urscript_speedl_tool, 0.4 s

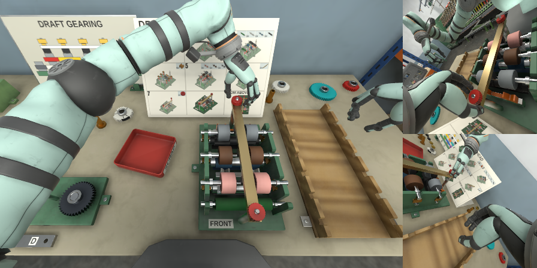R 341 269 215, 0 100 0, -42 0 91, 21, tips 13 22 104, 18 56 105, 3 56 105. L 98 310 329, 1 100 -1, -83 2 56, 39, tips 13 -13 105, 18 -65 105, 3 -65 105. Base. Head 0 42. Camera 461, 0 83 56, 100 0 0

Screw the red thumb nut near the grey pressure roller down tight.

speedl(in_tool([-0.001, 0.000, 0.000, 0.00, 0.00, 0.00]), a=5) # right
rq_move(187) # right
set_thumb([0.000, 0.000, 0.000]) # right
set_index([0.000, 0.000, 0.000]) # right
set_middle([0.000, 0.000, 0.000]) # right
speedl(in_tool([0.067, 0.057, -0.093, -0.04, 0.00, -0.28]), a=5) # left
rq_move(123) # left
set_thumb([0.000, 0.003, 0.000]) # left
set_index([0.000, -0.005, 0.000]) # left
set_middle([0.000, -0.003, 0.000]) # left
set_base([0.000, 0.000, 0.000])
set_head([0.00, 0.00])
